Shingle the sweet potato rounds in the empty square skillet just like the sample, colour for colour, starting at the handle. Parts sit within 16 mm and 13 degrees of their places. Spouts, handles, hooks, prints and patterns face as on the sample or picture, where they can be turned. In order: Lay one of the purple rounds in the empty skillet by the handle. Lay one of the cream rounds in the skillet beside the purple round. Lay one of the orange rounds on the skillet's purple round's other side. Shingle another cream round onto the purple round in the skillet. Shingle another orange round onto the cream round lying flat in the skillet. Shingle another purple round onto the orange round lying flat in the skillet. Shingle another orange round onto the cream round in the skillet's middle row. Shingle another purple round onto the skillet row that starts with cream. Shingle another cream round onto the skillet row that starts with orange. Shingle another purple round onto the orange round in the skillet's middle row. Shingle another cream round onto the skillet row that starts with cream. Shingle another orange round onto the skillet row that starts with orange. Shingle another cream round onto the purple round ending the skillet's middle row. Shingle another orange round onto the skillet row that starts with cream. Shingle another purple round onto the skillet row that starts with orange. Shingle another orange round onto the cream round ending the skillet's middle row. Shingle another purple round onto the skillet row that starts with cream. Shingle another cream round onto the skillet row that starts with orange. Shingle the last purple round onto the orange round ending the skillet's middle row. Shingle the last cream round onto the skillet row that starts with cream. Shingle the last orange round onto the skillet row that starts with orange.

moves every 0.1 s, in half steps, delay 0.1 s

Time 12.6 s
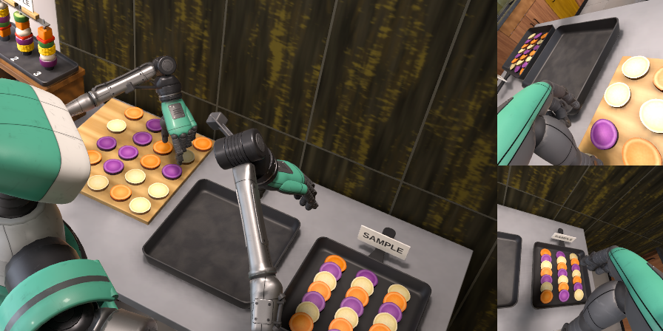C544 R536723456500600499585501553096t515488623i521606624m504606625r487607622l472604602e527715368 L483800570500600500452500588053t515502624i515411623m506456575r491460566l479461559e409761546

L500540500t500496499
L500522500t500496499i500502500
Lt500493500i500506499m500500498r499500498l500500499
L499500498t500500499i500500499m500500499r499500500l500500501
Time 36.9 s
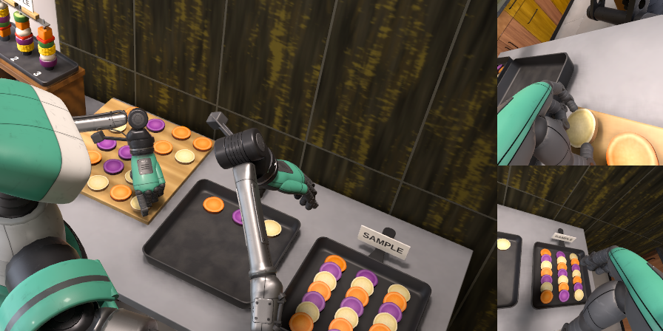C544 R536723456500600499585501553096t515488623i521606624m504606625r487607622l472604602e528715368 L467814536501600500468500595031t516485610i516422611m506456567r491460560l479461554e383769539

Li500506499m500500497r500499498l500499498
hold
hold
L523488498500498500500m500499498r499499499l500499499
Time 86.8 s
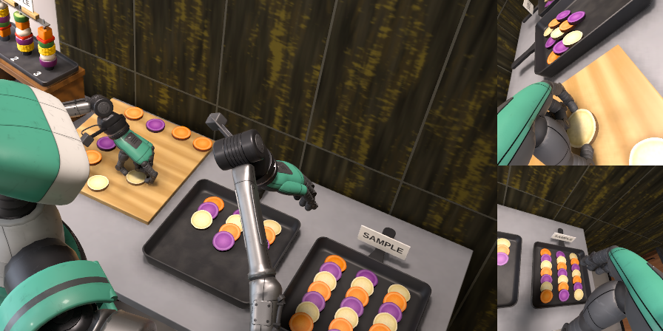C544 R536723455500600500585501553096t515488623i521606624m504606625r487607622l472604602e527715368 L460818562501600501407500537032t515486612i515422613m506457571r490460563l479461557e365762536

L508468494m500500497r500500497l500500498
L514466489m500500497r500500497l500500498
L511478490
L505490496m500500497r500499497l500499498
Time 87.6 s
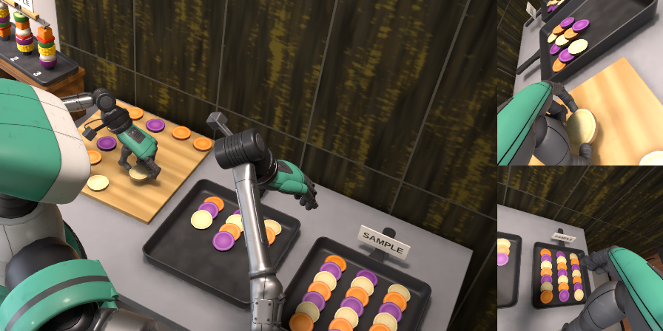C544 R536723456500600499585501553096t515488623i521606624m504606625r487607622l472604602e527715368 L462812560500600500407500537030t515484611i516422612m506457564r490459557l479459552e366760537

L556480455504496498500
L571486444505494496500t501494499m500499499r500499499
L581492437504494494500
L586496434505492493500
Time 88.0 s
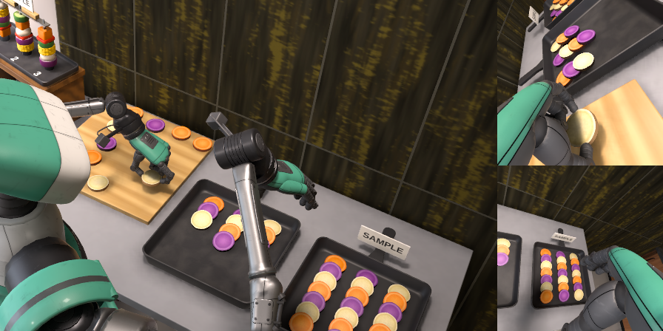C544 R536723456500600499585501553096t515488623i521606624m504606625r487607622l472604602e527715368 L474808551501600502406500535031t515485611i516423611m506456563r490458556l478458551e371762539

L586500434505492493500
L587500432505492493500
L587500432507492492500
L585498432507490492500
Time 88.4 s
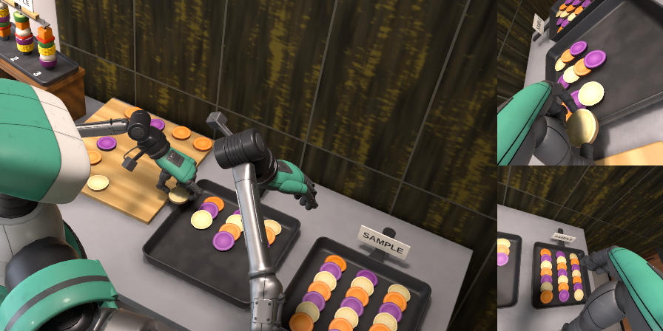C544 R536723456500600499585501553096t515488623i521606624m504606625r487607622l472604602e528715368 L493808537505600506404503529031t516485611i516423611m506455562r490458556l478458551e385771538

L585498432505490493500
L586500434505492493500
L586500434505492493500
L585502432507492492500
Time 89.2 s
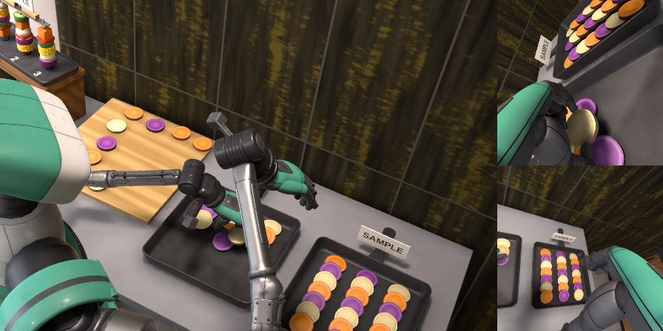C544 R536723456500600499585501553096t515488623i521606624m504606625r487607622l472604602e528715368 L530809508513598516402510518031t516485611i516423611m506455562r490458556l478458551e420783522

L525546479505494493500
L508538494505496496500t500496500i500504499
L500524500t500498500i500501500
L498510501499498498500t500500501i500500501
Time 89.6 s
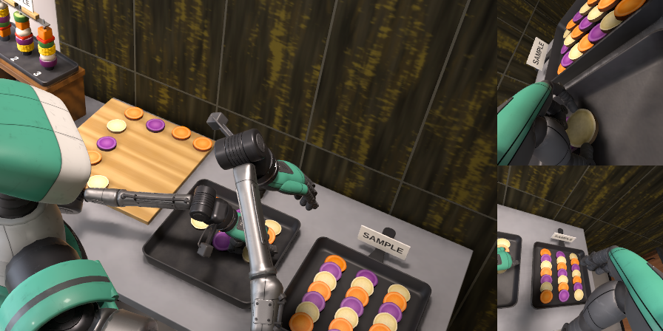C544 R536723456500600499585501553096t515488623i521606624m504606625r487607622l472604602e527715368 L537818503516597520402513514031t516485611i516423611m506455562r490458556l478458551e425786516

L498502501t500501502i500499503
L498498501500500500500t499502504i500499504
L497492499t499502504i500498505
L496490497t499502505i500498505
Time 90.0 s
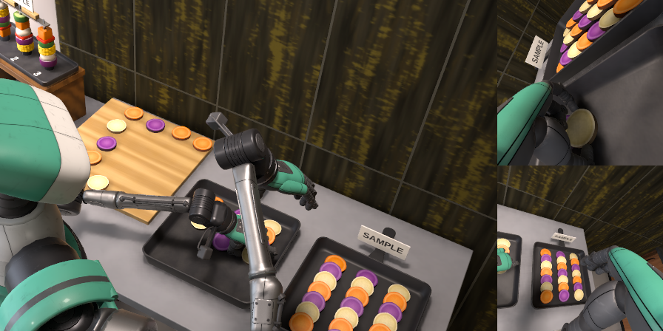C544 R536723456500600499585501553096t515488623i521606624m504606625r487607622l472604602e527715368 L537819503516597520402514513034t515486613i515420614m506455562r490458556l478458551e424786515

L497492499t500501503
Lt501502502i500498501m500501505r500502503l500501501
Lt501503500i500498499m500501506r500502506l500502505
Li500497499m500500506r500502506l500501504
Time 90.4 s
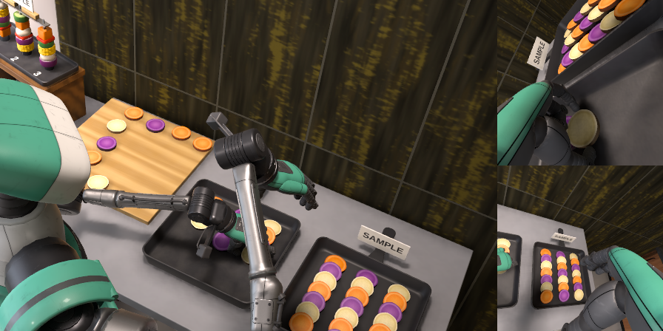C544 R536723456500600499585501553096t515488623i521606624m504606625r487607622l472604602e527715368 L537817503516597520402514513037t515489617i515418619m506455563r490458556l478459551e424786515

L500496500m500500506r500500503l501502504
L500484500m500501505r500500502l501501504
L495470503m500501504r500500502l501501504
L476456516498502501500r500500502
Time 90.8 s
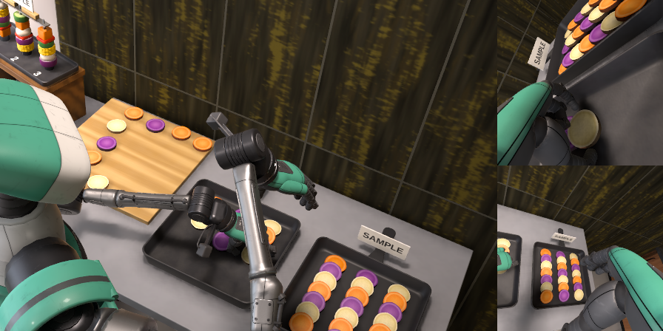C544 R536723456500600499585501553096t515488623i521606624m504606625r487607622l472604602e527715368 L537816503516597520402514513041t516491617i515415618m506456572r490460562l479461556e424786516

L457452530497502504500r500500502
L433462545495504504500r500500502
L417476558495504504500m500500501
L407490565496504506500
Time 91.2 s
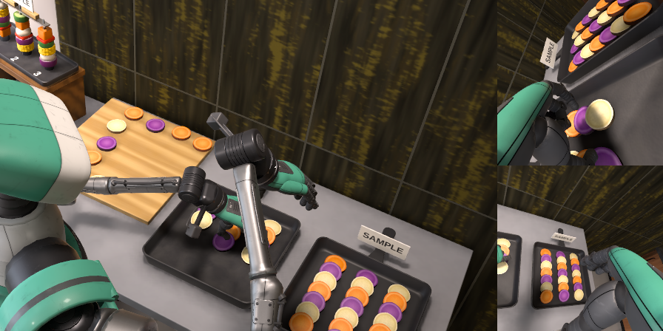C544 R536723456500600499585501553096t515488623i521606624m504606625r487607622l472604602e527715368 L528807509515597518402513515041t516491617i515415618m506457574r490460565l479461559e418785522

L404498564495504507500
L406500563494504505500
L407500565495504504500
L405502566496504506500
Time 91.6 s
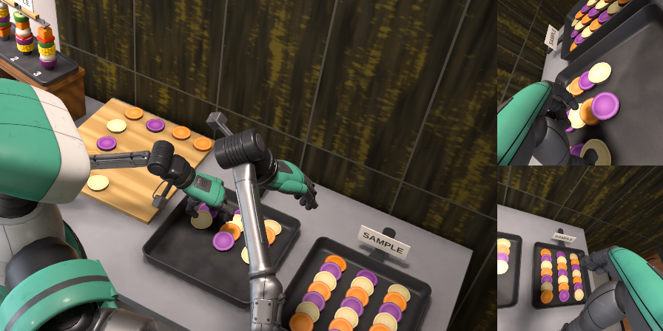C544 R536723456500600499585501553096t515488623i521606624m504606625r487607622l472604602e527715368 L508805522513598514402510517041t516491617i515415618m506457574r490460566l479461559e398780531

L407502565495504507500e406448525
L407500565494504505500e408440520
L407500565494504505500e410428516
L407500565496504506500e417422511
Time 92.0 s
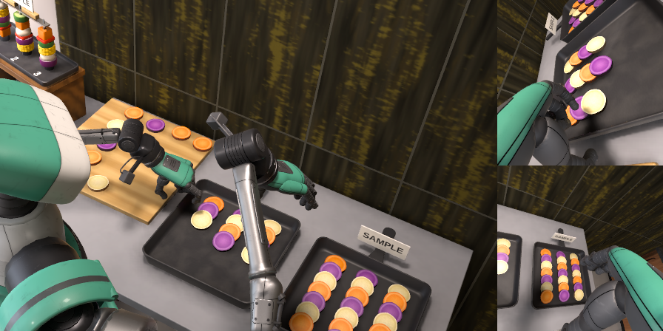C544 R536723456500600499585501553096t515488623i521606624m504606625r487607622l472604602e528715368 L488806536510599511402508520041t516491617i515415618m506457574r490460566l479461559e377769537

L409500564496504506500e427432500
L410500563494504505500e438462481
L409500564494504505500e448494465
L407500565496504506500
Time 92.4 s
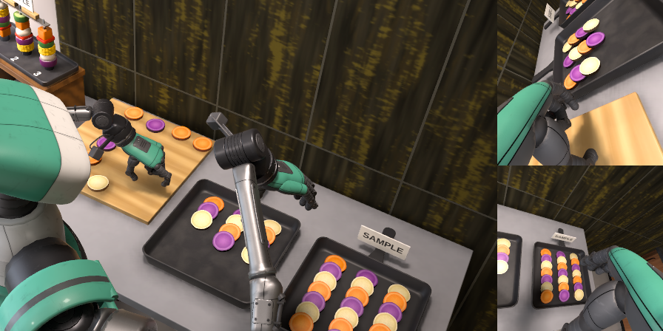C544 R536723456500600499585501553096t515488623i521606624m504606625r487607622l472604602e528715368 L468805550507600507403505522041t516491617i515415618m506457574r490460566l479461559e360756536

L408502567496504506500
L408502567496504506500
L407504565495504507500
L410508563495504507500
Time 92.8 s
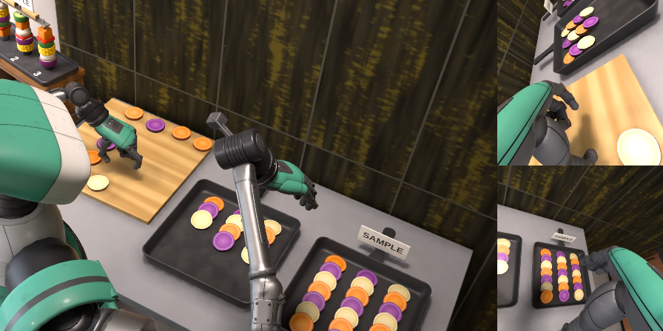C544 R536723456500600499585501553096t515488623i521606624m504606625r487607622l472604602e528715368 L448805563504600504403503525041t516491617i515415618m506457574r490460566l479461559e353758528

L419514559495504504500
L438524543495502504500e497496499
L460530528497502504500
L480520514
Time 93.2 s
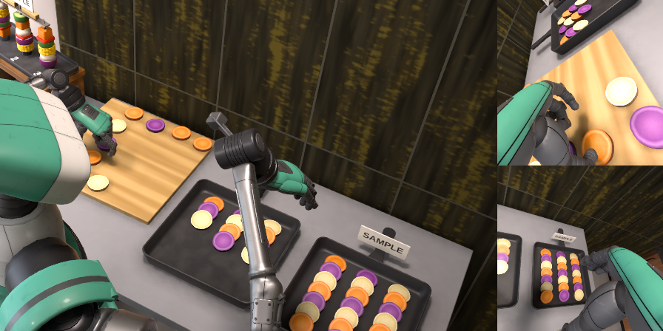C544 R536723456500600499585501553096t515488623i521606624m504606625r487607622l472604602e528715368 L431808575502600500404501528041t515491617i515415618m506457574r490460566l479461559e351759526

L495508503499500503500
hold
L500500500
L498502501
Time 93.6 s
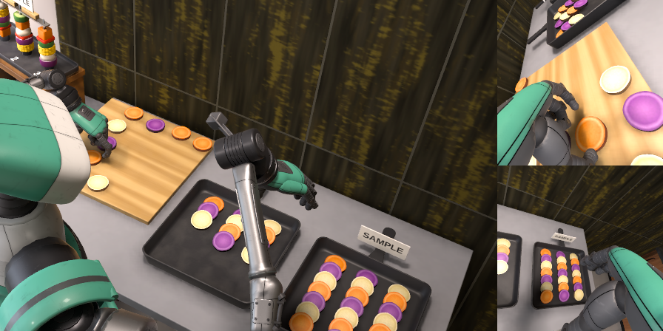C544 R536723456500600499585501553096t515488623i521606624m504606625r487607622l472604602e527715368 L429811577500600500404500529041t515491617i515415618m506457574r490460566l479461559e351759526

L498520501
L499536503t500498497i500503496
L499536503t501492489i501508489
L500526500t500492494i500505497
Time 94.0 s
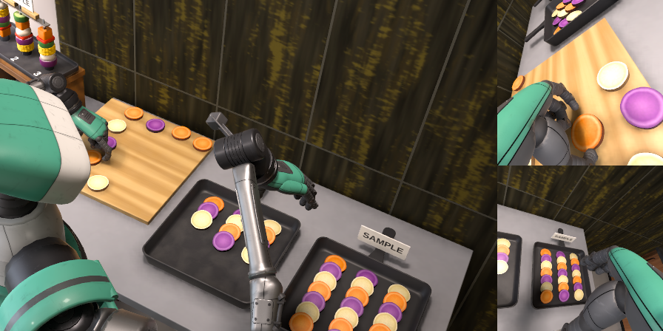C544 R536723456500600499585501553096t515488623i521606624m504606625r487607622l472604602e527715368 L428815577500600500404500529040t515491616i515416617m506457574r490460566l479461559e352760526

L500518500t500497499i500503500m500500498r500500499
L500512500t499498503i500503502m500500497r500500497l500499498
Lt499496500i500504499m500500497l501500497
L498510501t500494499i500505498m500500497r500500497l501500497
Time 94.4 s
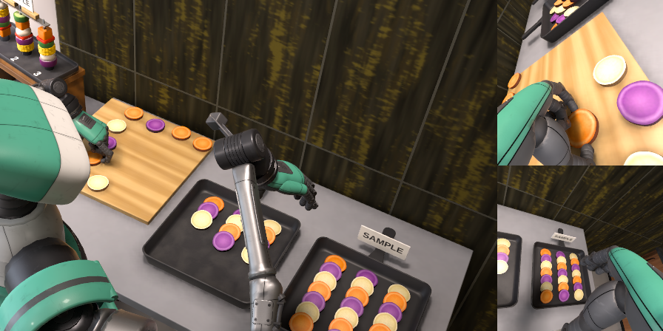C544 R536723455500600499585501553096t515488623i521606624m504606625r487607622l472604602e528715368 L429818577501600500404501528033t516486611i516421612m506457573r490460565l479461559e352761526

L498496501m500500497r500500497l501500498
L501480497t501493499i501506498m500500497l500500498
L509466491m500500497r500500497l500500498
L514464487t500494499m500500497l500499498
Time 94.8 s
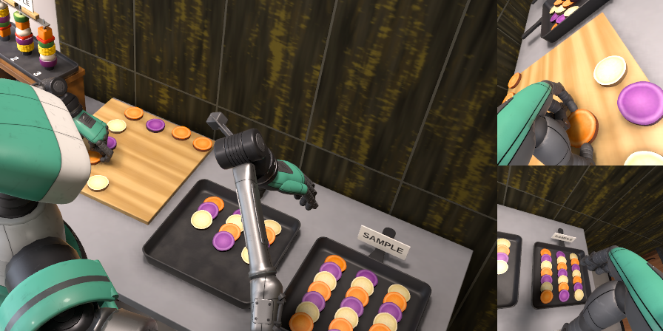C544 R536723456500600499585501553096t515488623i521606624m504606625r487607622l472604602e528715368 L429816577500600500404500528031t516485611i515422611m506457569r490460561l479461555e352760526

L511476490m500500497r500499497l500499498
Lt500494499m500500497l500499498
Ll500499498
Lm500499498r500499499
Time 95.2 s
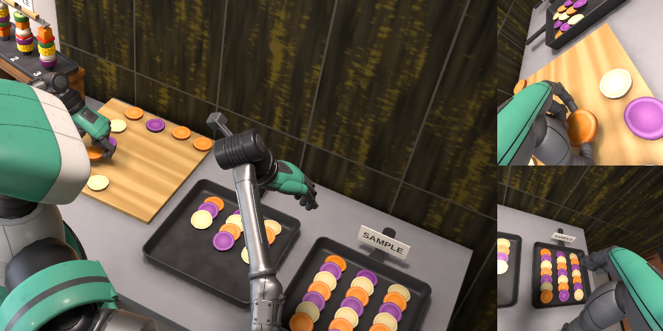C544 R536723455500600499585501553096t515488623i521606624m504606625r487607622l472604602e527715368 L431811575500600500404500528030t515484610i516423610m506457565r490459558l479460553e352760526

L503498496
L515490486
L534482473502500499500m500499499r499499499l500499499e498492505
L553482459504500498500e499490507
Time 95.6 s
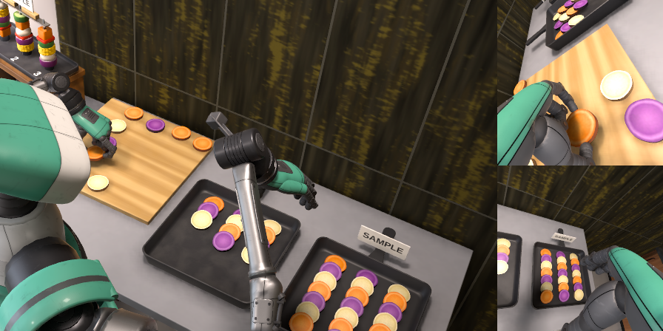C544 R536723456500600499585501553096t515488623i521606624m504606625r487607622l472604602e528715368 L432811574500600500404500528030t515484610i516423610m506456563r490459557l478459551e352760526

L566486448505500497500
L576490441507500497500
L580498435507500497500
L582500434506500495500
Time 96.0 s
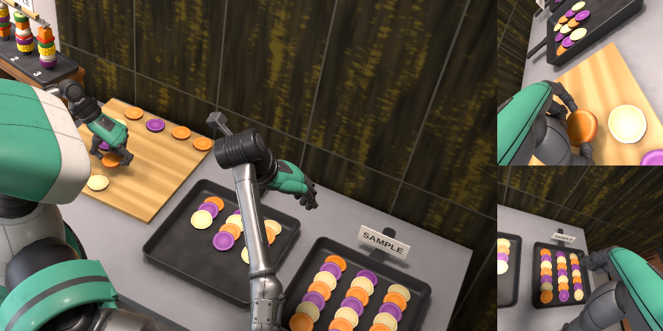C544 R536723456500600499585501553096t515488623i521606624m504606625r487607622l472604602e528715368 L446808564501600504404500529031t515484610i516423610m506455563r490458556l478458551e353758529

L582500434506500495500
L582500436506500495500
L582498436508500494500
L582500436508498494500
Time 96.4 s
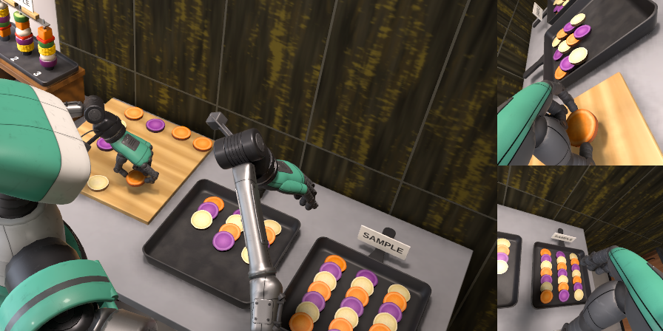C544 R536723456500600499585501553096t515488623i521606624m504606625r487607622l472604602e528715368 L464808550504600508404501529031t515484610i516423610m506455563r490458556l478458551e359755536

L582500436506498495500
L584500435506500495500
L584502435508500494500
L582508436509500496500
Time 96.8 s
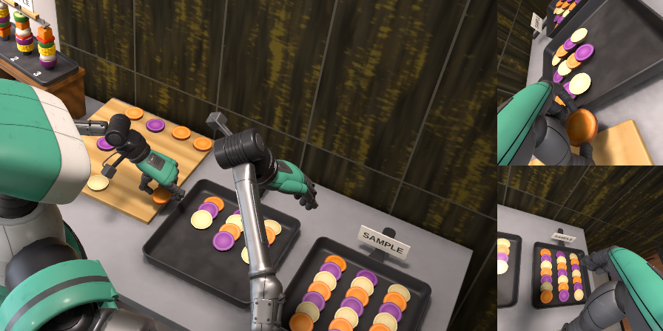C544 R536723456500600499585501553096t515488623i521606624m504606625r487607622l472604602e528715369 L482808536506599514404502529031t515484610i516423610m506455563r490458556l478458551e373762540

L578518440509500496500
L563532452506500495500
L543542466506500495500
L520542482506500495500
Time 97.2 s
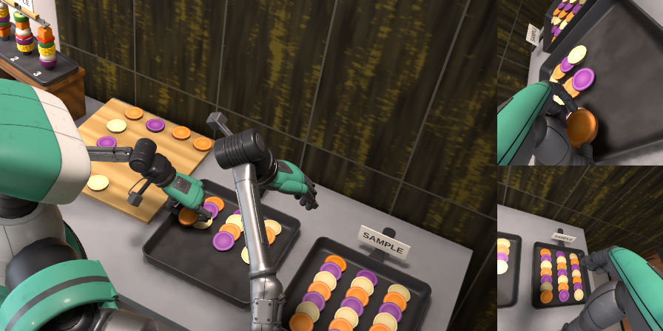C544 R536723456500600499585501553096t515488623i521606624m504606625r487607622l472604602e528715369 L498812524509598519404503529031t515484610i516423610m506455563r490458556l478458551e389776534

L505534493t501496499i500504499r500499500
L501520497t500499500i500501500
L500508500502500499500t500500501i500500501r500501500
L498502501t499501502i500499503r500501500
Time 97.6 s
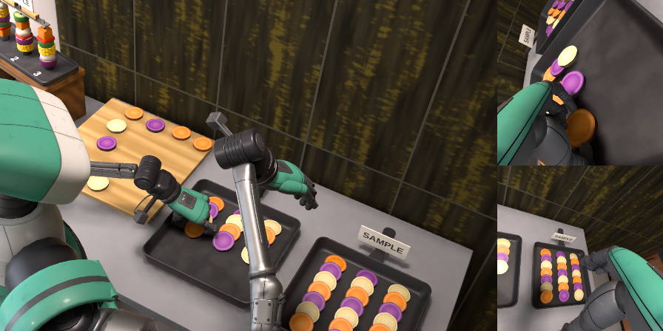C544 R536723456500600499585501553096t515488623i521606624m504606625r487607622l472604602e528715368 L502819521511597522404505529031t515485610i516423610m506455563r490457556l478458551e391780531

L497498499t499502504i500498504
L497492499t499501505i500498505
L499488498t500502506i500497506
L499490498t501502504i500498504
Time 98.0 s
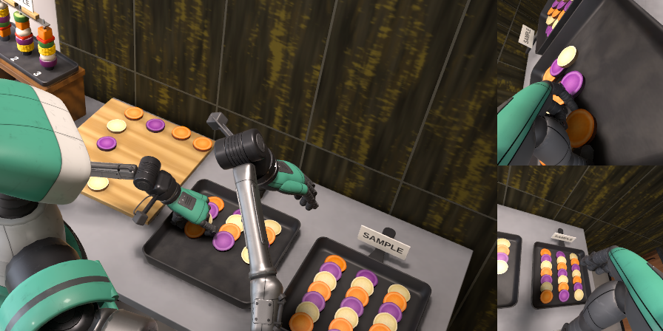C544 R536723456500600499585501553096t515488623i521606624m504606625r487607622l472604602e528715368 L501819521511597523404504529034t514487613i515420614m506455563r490458556l478458551e391780531

Lt501503502i500498502m500501505r500500503l500502504
Lt501503500i500498500m500502507r500501503l500501503
Li500498500m500502507r500501507l501502506
L500498500i500498500m500500506l501501503
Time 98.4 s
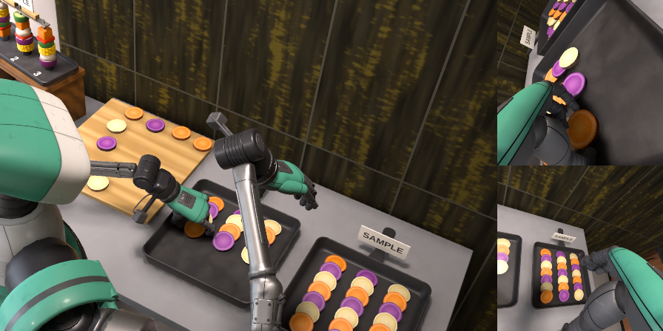C544 R536723456500600499585501553096t515488623i521606624m504606625r487607622l472604602e528715368 L501818521511597523404504529039t515490618i515417619m506456567r490459559l478460553e391780531

L498486501498502501500t500501500m500500505
L495472503498504501500r500500502l500500502
L482460509497506504500r500500502l501501502
L467454518495510504500r500500502l500500502
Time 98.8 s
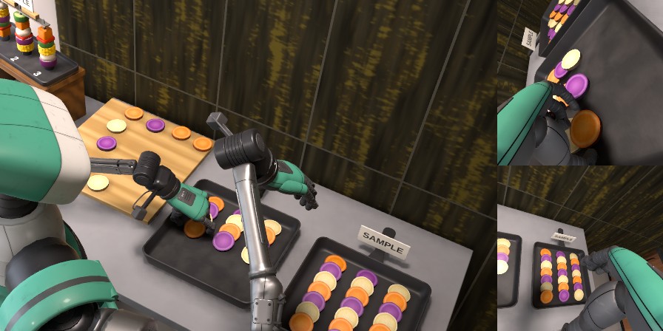C544 R536723456500600499585501553096t515488623i521606624m504606625r487607622l472604602e528715368 L501815521511597522405504530041t516491618i515415619m506457574r490459564l478461557e391778532

L441460530494512505500l500500502
L422472540494514505500e425436529
L413484544492516506500e417422526
L409494546492516506500e417408522
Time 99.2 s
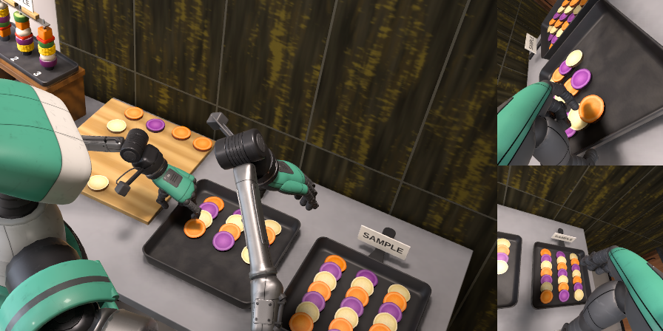C544 R536723456500600499585501553096t515488623i521606624m504606625r487607622l472604602e528715368 L489807527510598518408503538041t516491618i515415619m506457574r490459566l478461559e380768539

L414498543492514506500
L422500540492514506500e442412508
L424500541493514508500e447470481
L417500544493516508500e448520456
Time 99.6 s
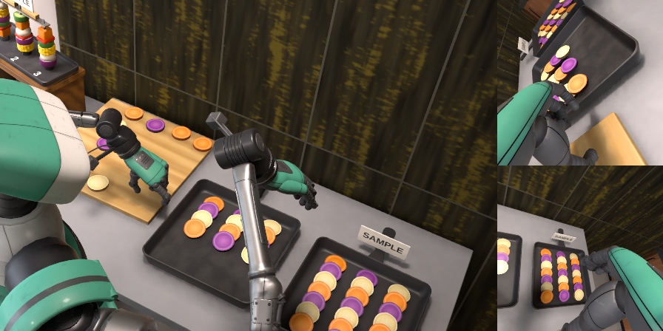C544 R536723456500600499585501553096t515488623i521606624m504606625r487607622l472604602e527715368 L471805536508599511412502548041t516491618i515415619m506457574r490459566l478461560e364748542

L409500546492516506500
L405502548492516506500
L412506547493516508500
L419512543493516508500
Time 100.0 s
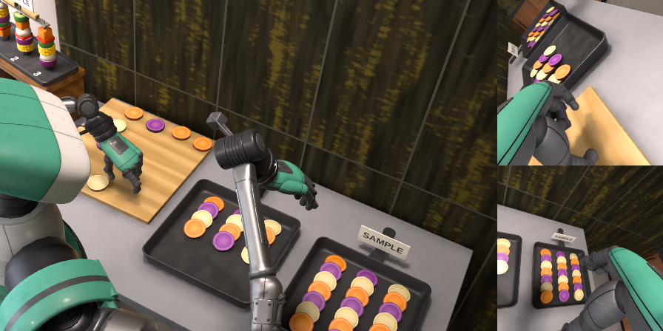C544 R536723456500600499585501553096t515488623i521606624m504606625r487607622l472604602e527715368 L452805545505600505418501558041t516491618i515415619m506457574r490459566l478461560e354754532

L437520535495512507500
L457528525496510506500
L476524514496506506500
hold
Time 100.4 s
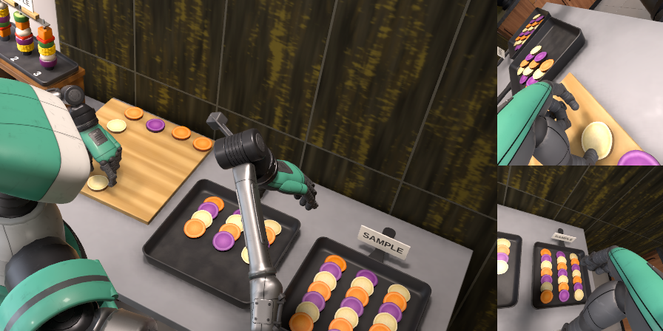C544 R536723456500600499585501553096t515488623i521606624m504606625r487607622l472604602e527715368 L438809552502600501424501566041t516491618i515415619m506457574r490459566l478461560e351756528

L496502502
L498500501
hold
L498512501
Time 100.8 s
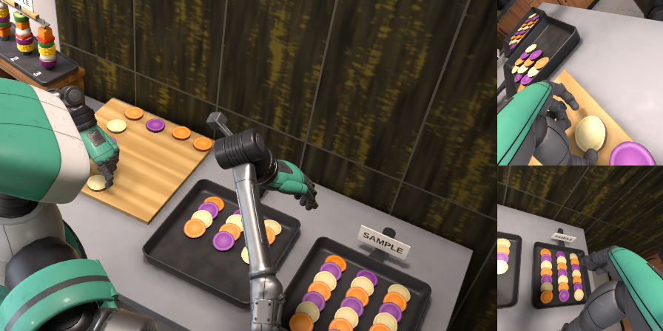C544 R536723456500600499585501553096t515488623i521606624m504606625r487607622l472604602e527715368 L437811553500600500425500566041t516491618i515415619m506457574r490459566l478461560e351755529

L497530504t500500499i500500499
L499536503t500495492i500505491
L500530500t501490489i501510489e502498504
L500520500t500498500i500502500
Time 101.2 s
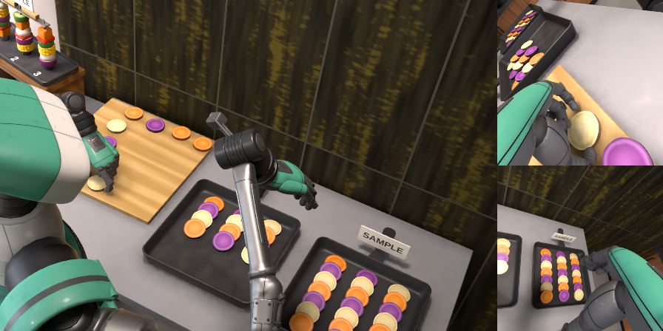C544 R536723456500600499585501553096t515488623i521606624m504606625r487607622l472604602e527715368 L437817554500600500425500566035t516488613i515419613m506457574r490459566l478461560e352756529

L500514500t500497501i500502502m500500498r500500498l501500498
Lt499497502i500503502m500500497r500500497
Lt498495499i500504498m500500497l501500497
L498502501t499494499i501505499m500500497r500500497
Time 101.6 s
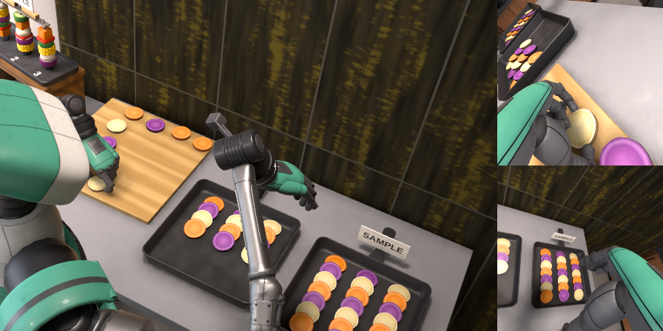C544 R536723455500600500585501553096t515488623i521606624m504606625r487607622l472604602e527715368 L437818553500600500425500566033t516486612i515421612m506457572r490459564l479461558e352756529

L500486500t500493499i501506499m500500497r500500497l501500498
L507470497i501506498m500500497l501500498
L514462491m500500497r500500497l500499498
L513472489m500500497l500500498
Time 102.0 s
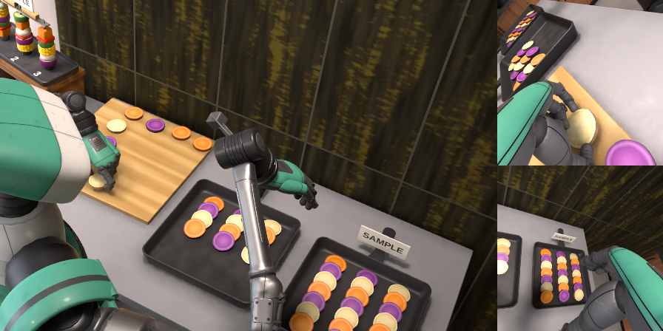C544 R536723456500600499585501553096t515488623i521606624m504606625r487607622l472604602e528715368 L438814553500600500425500566031t515485611i516422612m506457568r490460561l479461555e352755529

Lm500500497r500499497l500500498
L502498499m500500497l500499498
hold
Lt500494498m500499498r500499498l500499499
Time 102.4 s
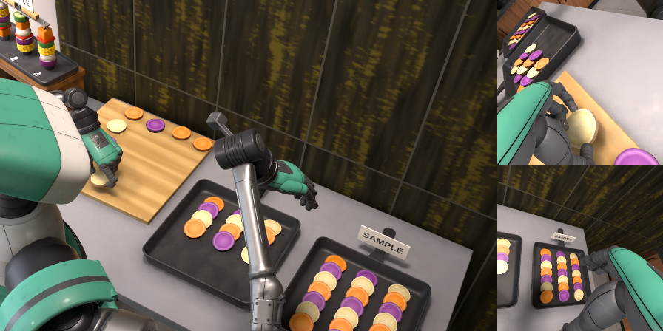C544 R536723456500600499585501553096t515488623i521606624m504606625r487607622l472604602e527715368 L439811552500600500425500566031t515485611i516423611m506457564r490459558l479460552e352755530

L510492493
L527484483502500499500
L550482469504498498500m500499500r499499499l500499499
L568484456504498498500e523478533
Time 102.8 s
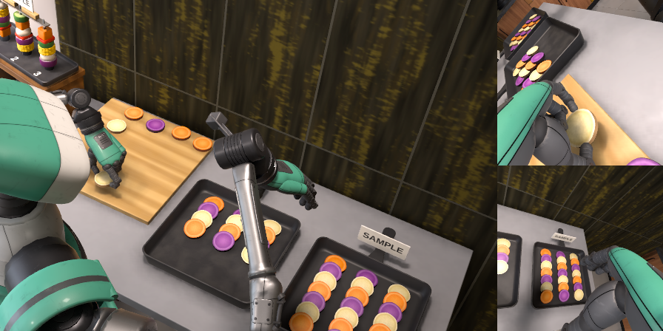C544 R536723456500600499585501553096t515488623i521606624m504606625r487607622l472604602e527715368 L443809550500600501425500566031t515485610i516422611m506456563r490458556l478459552e353754531

L580488448505496496500e534466543
L587494445506494495500e544460550
L583498447506494495500e550472545
L574502451506494495500e549518523
